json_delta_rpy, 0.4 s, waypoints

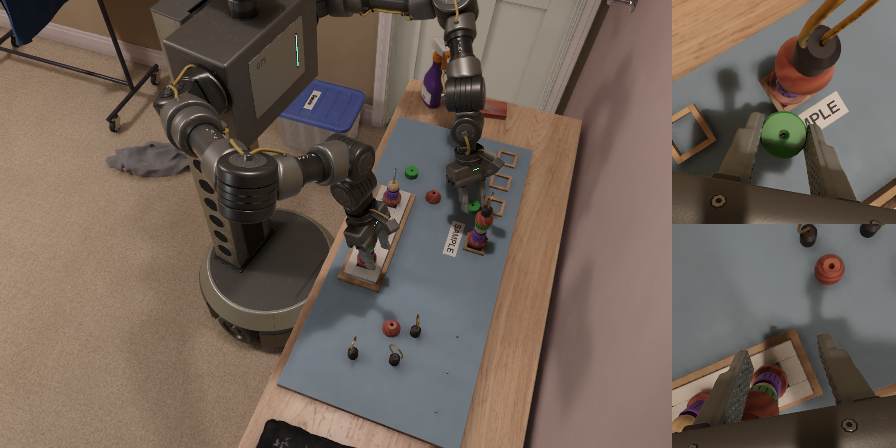R 543 -229 162, 34 -1 -94, -2 -100 0, 55. L 663 51 121, 35 -24 -90, -56 -83 0, 35. Camera 825 -878 1236, -31 51 -81, 86 52 0

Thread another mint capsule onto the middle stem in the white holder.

{"right": {"position": {"x": 45.5, "y": -40.3, "z": -37.7}, "rotation": {"roll": 0.2, "pitch": 4.0, "yaw": 8.7}}, "left": {"position": {"x": -83.4, "y": -51.5, "z": 43.0}, "rotation": {"roll": 0.3, "pitch": 0.1, "yaw": 4.1}, "grip": 0.28}}
